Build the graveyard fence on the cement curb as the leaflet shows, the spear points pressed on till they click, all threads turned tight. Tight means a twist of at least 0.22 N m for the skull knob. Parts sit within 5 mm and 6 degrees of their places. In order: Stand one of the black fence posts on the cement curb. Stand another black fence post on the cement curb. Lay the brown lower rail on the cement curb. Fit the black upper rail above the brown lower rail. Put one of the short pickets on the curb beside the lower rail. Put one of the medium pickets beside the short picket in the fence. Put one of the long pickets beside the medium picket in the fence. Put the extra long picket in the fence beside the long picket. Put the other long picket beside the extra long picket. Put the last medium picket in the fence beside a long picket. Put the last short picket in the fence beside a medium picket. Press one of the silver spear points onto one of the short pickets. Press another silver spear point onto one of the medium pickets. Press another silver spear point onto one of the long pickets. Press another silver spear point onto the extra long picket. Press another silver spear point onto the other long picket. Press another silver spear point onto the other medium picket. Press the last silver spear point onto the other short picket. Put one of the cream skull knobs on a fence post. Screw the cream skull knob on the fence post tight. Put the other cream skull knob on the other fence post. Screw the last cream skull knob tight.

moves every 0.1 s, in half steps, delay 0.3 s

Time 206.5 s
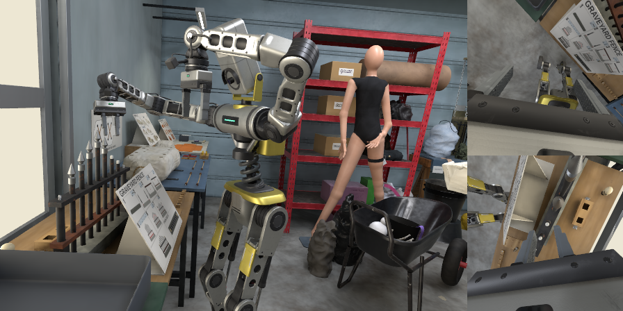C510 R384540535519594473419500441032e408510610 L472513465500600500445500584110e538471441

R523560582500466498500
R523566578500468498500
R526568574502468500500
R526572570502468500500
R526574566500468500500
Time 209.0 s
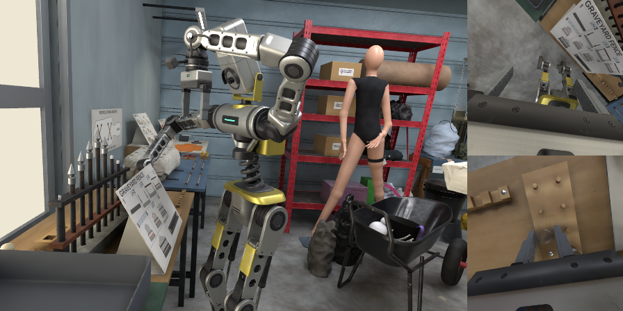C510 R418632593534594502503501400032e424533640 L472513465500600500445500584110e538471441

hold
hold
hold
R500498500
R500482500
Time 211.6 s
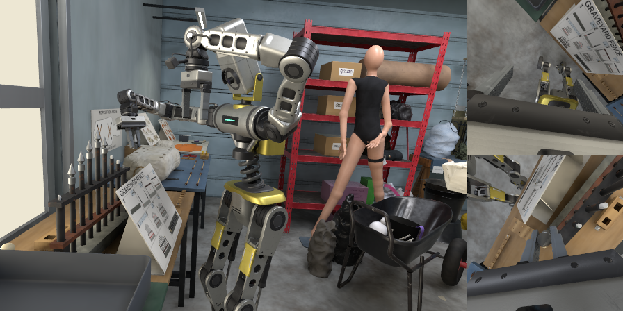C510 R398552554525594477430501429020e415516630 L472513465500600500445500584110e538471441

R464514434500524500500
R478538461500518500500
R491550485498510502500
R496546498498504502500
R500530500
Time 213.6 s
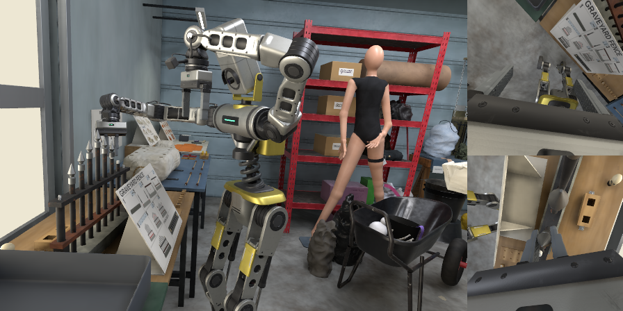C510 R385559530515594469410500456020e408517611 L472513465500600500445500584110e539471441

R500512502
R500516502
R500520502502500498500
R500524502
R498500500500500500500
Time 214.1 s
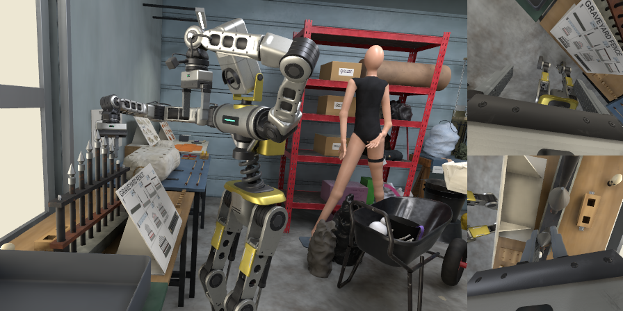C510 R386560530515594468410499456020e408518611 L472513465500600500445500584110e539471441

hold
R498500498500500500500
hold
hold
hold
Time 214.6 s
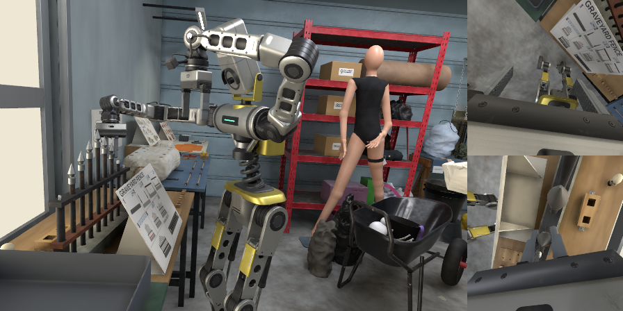C510 R385560530516594468410500456020e408518611 L471513465500600500445500584110e539471441

R502500502502500500512
hold
R500500500
hold
R498490504
R495468510
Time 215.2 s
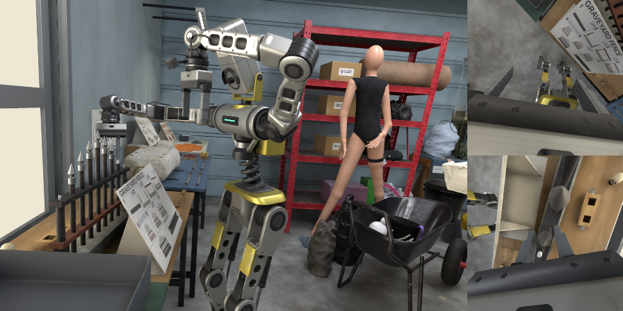C510 R386560530515594469410500456032e408518611 L472513465500600500445500584110e539471441

R493448520
R490436529500496500500
R489444545500488500500
R496472574500478500500
R502504592500472498500
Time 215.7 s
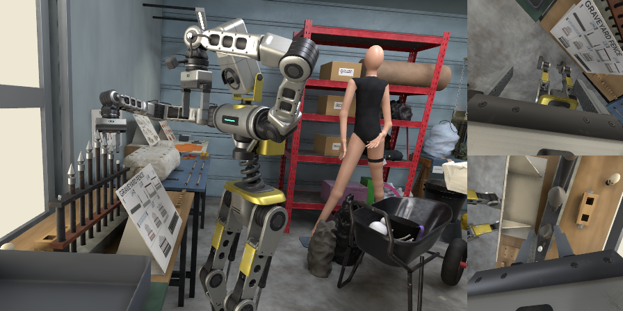C510 R385554532515594469410500456032e408516612 L472513465500600500445500584110e539471441

R506534595500470498500
R511554587500470500500
R515566581502468500500
R518572575502468500500
R518578567500468500500
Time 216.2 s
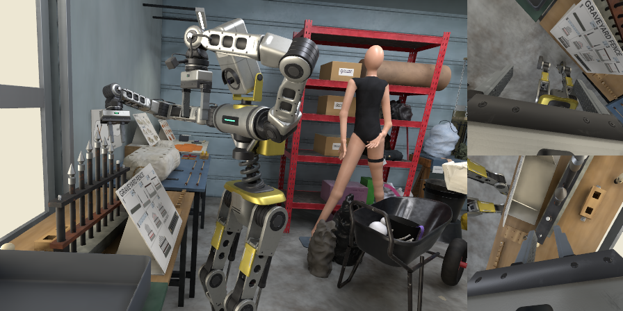C510 R384550552522594473421500438032e412515624 L472513465500600500445500584110e539471441

R520582561500470500500
R523584555502470500500
R523588549502470500500
R526592542500472500500
R526594536500474500500
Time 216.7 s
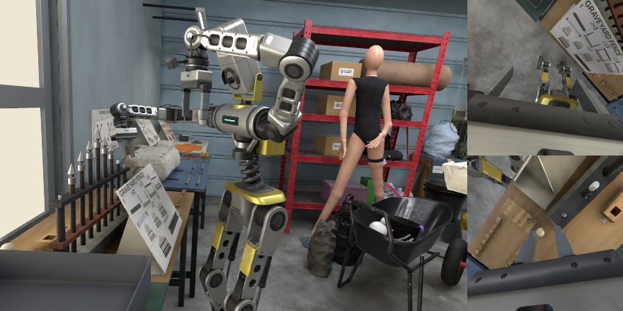C510 R388570572528594480443500418032e420521637 L472513465500600500445500584110e539471441

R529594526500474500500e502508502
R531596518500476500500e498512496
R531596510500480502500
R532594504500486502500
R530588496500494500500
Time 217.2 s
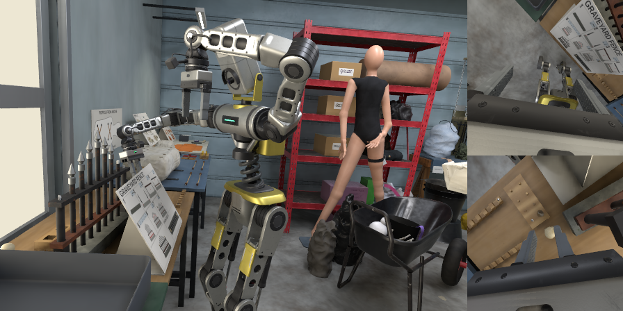C510 R396596583533594489467501406032e423524641 L472513465500600500445500584110e539471441

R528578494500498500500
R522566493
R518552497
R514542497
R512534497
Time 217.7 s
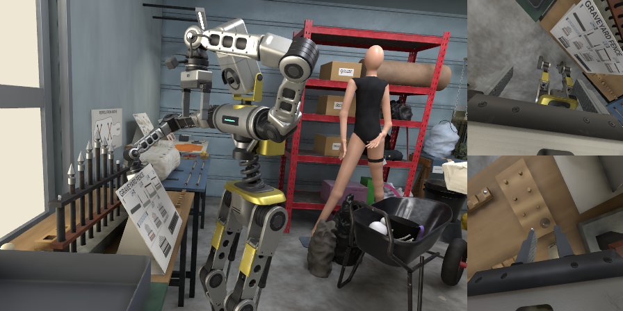C510 R404620584533594493478500402032e422531637 L472513465500600500445500584110e539471441

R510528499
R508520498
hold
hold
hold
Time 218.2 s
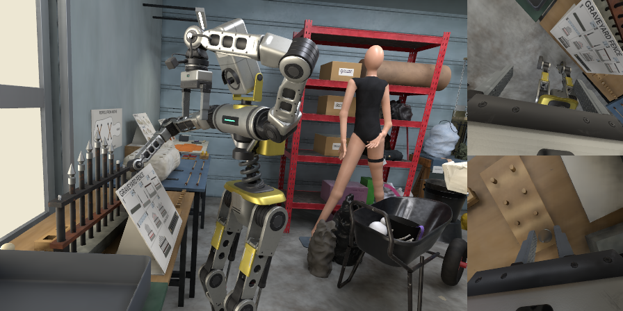C510 R408632583533594493478500402032e421536635 L472513465500600500445500584110e539471441

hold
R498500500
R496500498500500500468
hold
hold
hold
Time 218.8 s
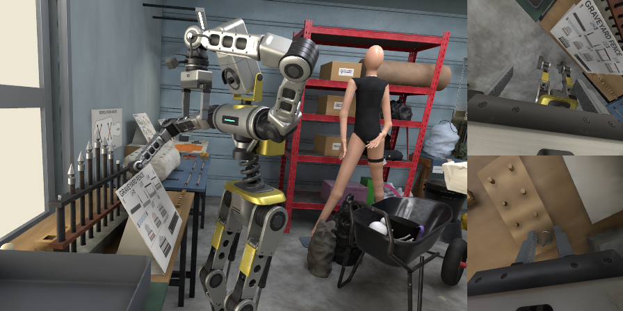C510 R408633583533594493478500402032e421537634 L472513465500600500445500584110e539471441

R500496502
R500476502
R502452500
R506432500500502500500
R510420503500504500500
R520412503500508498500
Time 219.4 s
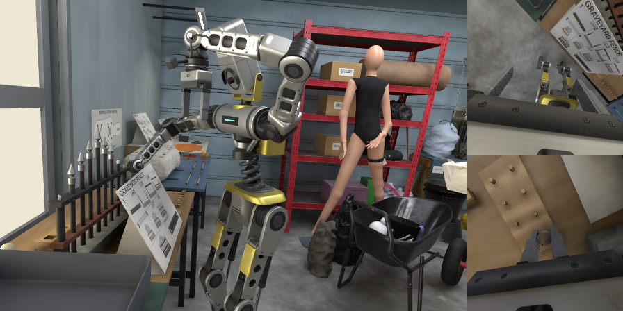C510 R408631583533594493478500402020e421536635 L472513465500600500445500584110e539471441

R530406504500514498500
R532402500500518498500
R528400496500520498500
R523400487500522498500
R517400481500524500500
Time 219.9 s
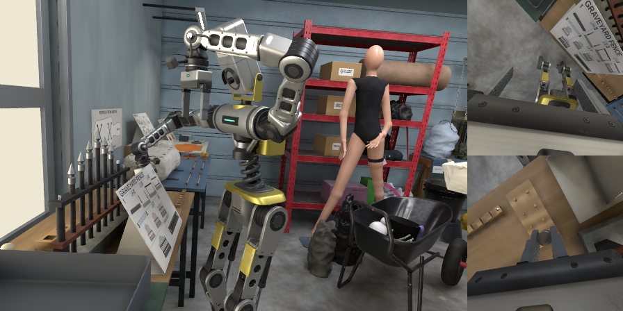C510 R411611583532594491473500404020e427526645 L472513465500600500445500584110e538471441

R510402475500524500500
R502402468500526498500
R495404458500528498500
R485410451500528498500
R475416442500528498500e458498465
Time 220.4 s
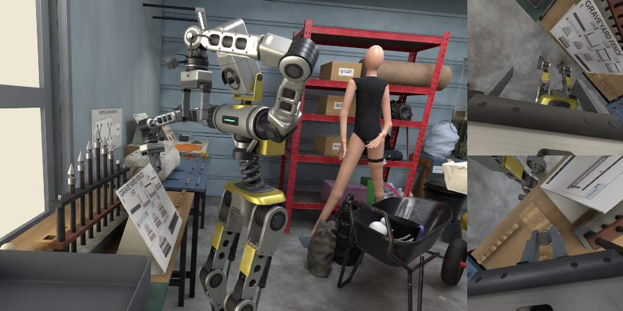C510 R418581580529594484452500412020e434518652 L472513465500600500445500584110e538471441

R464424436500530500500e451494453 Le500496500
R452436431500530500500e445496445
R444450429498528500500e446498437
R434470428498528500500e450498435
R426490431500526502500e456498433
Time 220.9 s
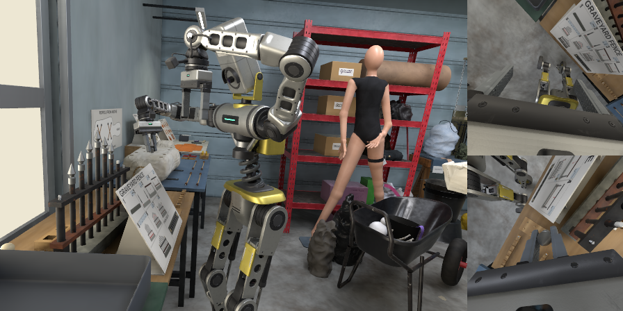C510 R413557566524594477430501429020e426517644 L472513465500600500445500584110e539470441

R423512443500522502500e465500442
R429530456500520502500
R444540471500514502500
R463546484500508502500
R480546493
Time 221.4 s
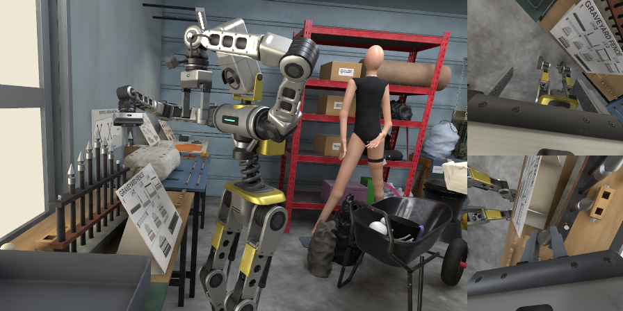C510 R395550547519594472414501448020e413517626 L472513465500600500445500584110e539470441

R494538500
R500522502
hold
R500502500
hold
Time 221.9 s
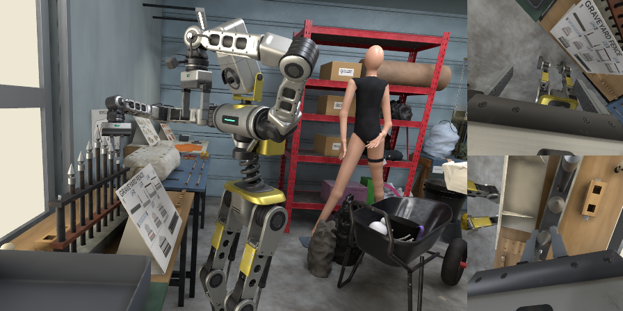C510 R386561542516594471411501455020e411520621 L472513465500600500445500584110e539471441

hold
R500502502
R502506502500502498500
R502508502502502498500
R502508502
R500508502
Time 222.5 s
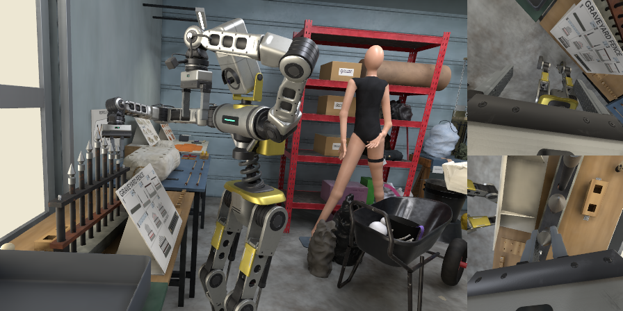C510 R386563543516594470411501455020e411521622 L472513465500600500445500584110e539471441

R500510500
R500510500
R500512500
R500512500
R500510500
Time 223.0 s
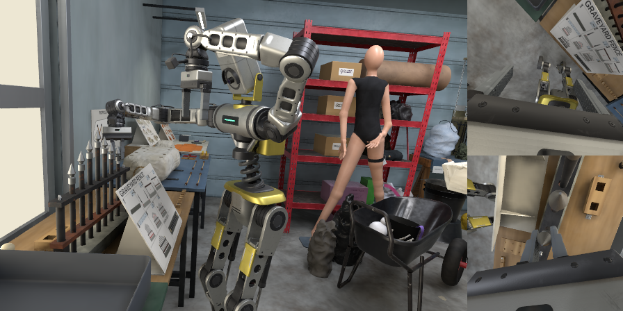C510 R386565543516594471410502455020e411521622 L472513465500600500445500584110e539471441

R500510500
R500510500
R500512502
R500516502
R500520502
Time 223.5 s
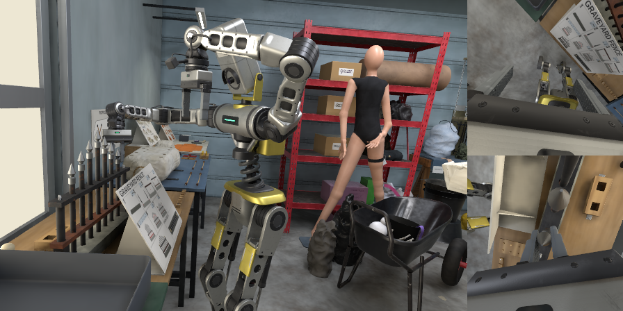C510 R386567543516594471411501455020e412522622 L472513465500600500445500584110e539470441

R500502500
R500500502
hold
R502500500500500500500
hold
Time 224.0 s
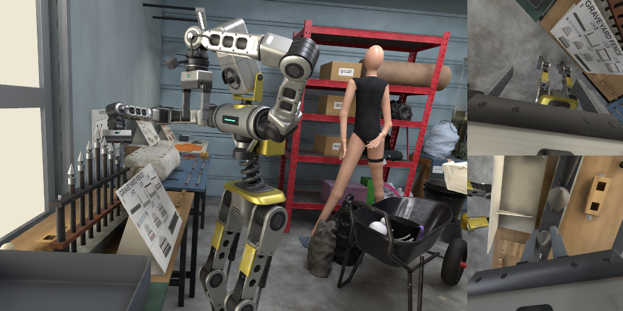C510 R386568543516594471410501455020e412522622 L472513465500600500445500584110e539471441

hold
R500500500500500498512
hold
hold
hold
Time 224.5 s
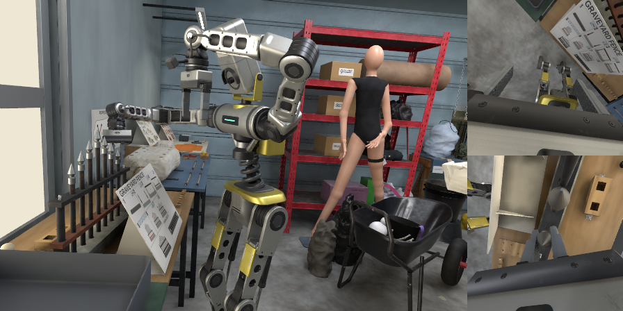C510 R386568543516594471410501455021e412522622 L472513465500600500445500584110e539471441

R500492502
R496474508
R491454515
R488438525502502502500
R488436537504504502500
R486454563508508500500
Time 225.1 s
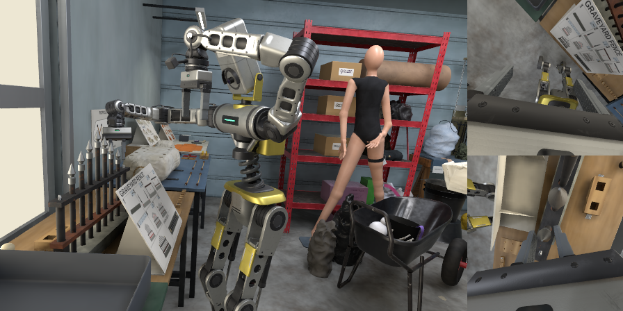C510 R386564544516594471410502455032e412522622 L472513465500600500445500584110e539471441

R483480585510512503500
R484506595510514503500
R488530595512514503500
R490546592514514503500
R491554588512514503526
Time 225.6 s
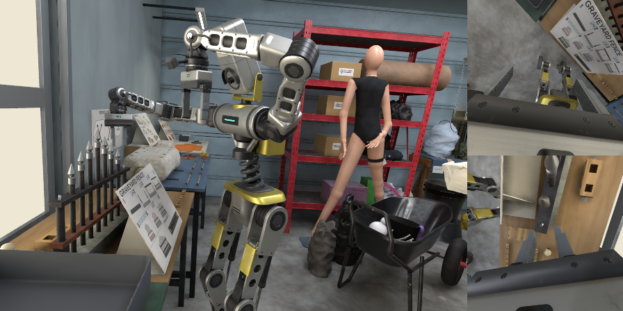C510 R382552558513596475408502461032e415517629 L472513465500600500445500584110e539471441

R491562582512516503500
R491570576512516503500
R492576570512514503500
R492580564512514503500
R495584556512514503500
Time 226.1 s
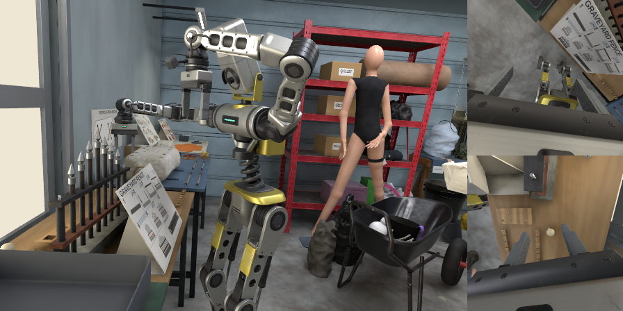C510 R379567585507599485403503476058e425518643 L472513465500600500445500584110e539471441

R495588548512512505500
R496592538510512505500
R498594530508512502500
R499590520508510502500
R497582512506506502500
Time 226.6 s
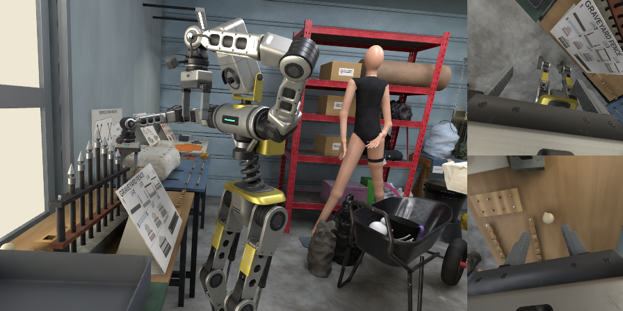C510 R377590600502600495401502489058e430520648 L472513465500600500445500584110e539471441

R500572504504504502500e481512481
R500554500e485510483
R498526500
hold
hold
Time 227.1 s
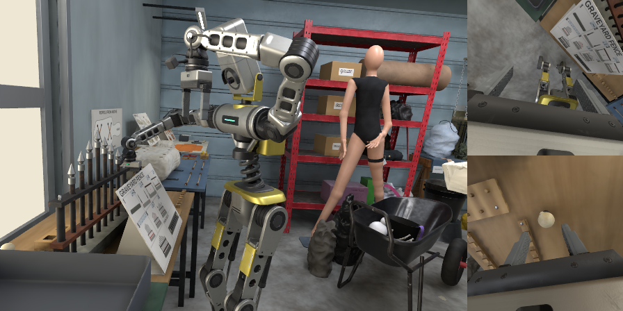C510 R376613604501600501400501496058e427524644 L472513465500600500445500584110e539471441

hold
R500528500
R500556500498500500500
R500560498
R500550500
R500540500
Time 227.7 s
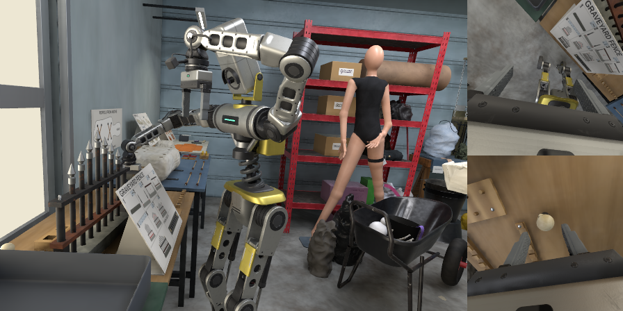C510 R376617604500600500400500496058e425526643 L472513465500600500445500584110e539470441

R500530500
R500518500
hold
hold
hold
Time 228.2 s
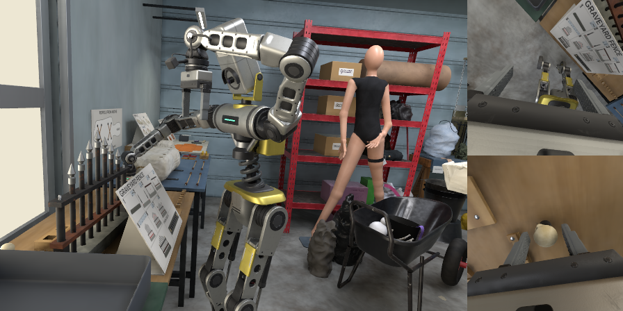C510 R376630604501600500400501496058e423532638 L472513465500600500445500584110e539470441

R500500500500500500460
R500500500500500500460
R500500500500500500460
R500500500500500500490
R500486500500500500490
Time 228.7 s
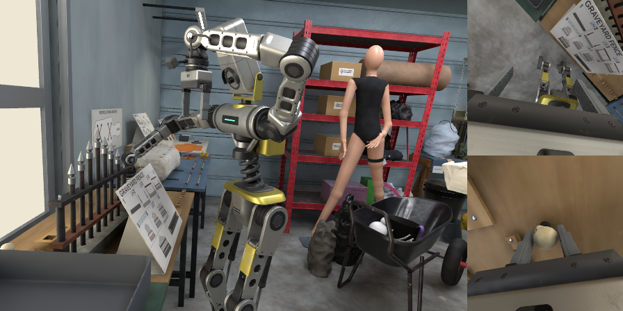C510 R376631604501600500400501496036e423532638 L472513465500600500445500584110e539470441

R500462500500500500490
R500438498500496502500
R500420496500490500500
R500408494500484500500
R503400488500480500500
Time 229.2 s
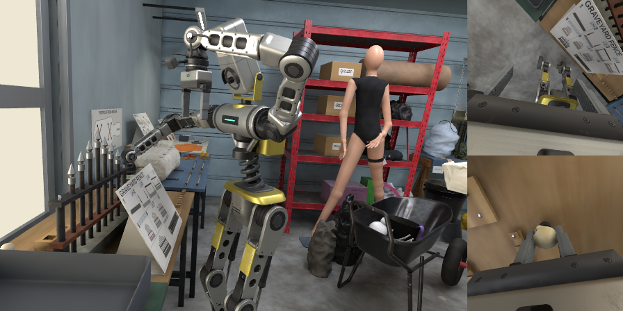C510 R376625604500600500400500496035e423531640 L472513465500600500445500584110e539470441

R505398480500476498500
R506396472500472498500
R506398466500470500500
R508402460502470500500
R511406453502468498500
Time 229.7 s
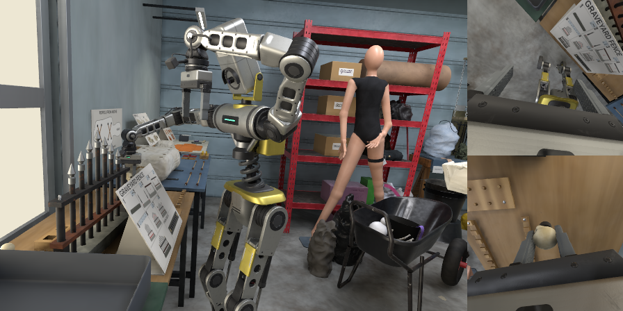C510 R377599601500600499403500477035e428522646 L472513465500600500445500584110e539470441

R511408445500466498500
R512412441500466500500
R514416435500466500500e468486466
R516422429500466498500e462484458
R517430421500466500500e459486447
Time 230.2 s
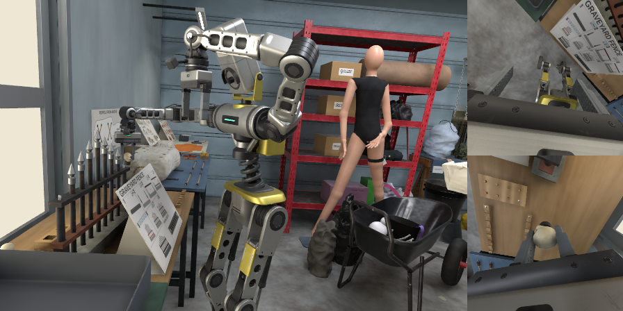C510 R380572588500600500414500449035e426519645 L472513465500600500445500584110e539470441

R517446417500466500500e459490441 Le500502502
R517466413500468500500e462490436
R514498429500474498500
R509530458500480500500
R503548482498488500500
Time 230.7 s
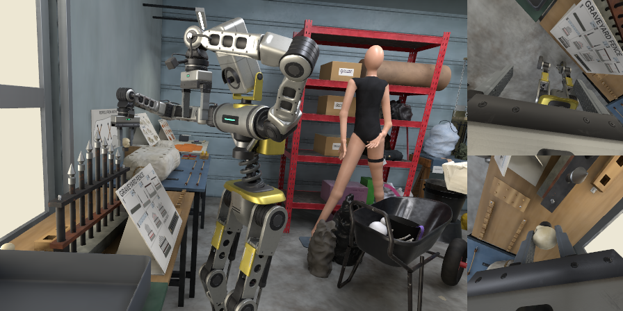C510 R385553567500600500435500424035e416516632 L472513465500600500445500584110e539470441

R500548494
R500534500
hold
hold
R500500500
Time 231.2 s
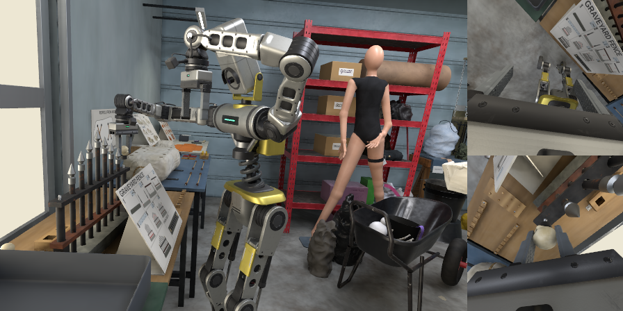C510 R386562558501600500446500416035e412518624 L472513465500600500445500584110e539470441

hold
R500502500
R500508500
R500510500
R498512500502500500500
R498512500
R498510500
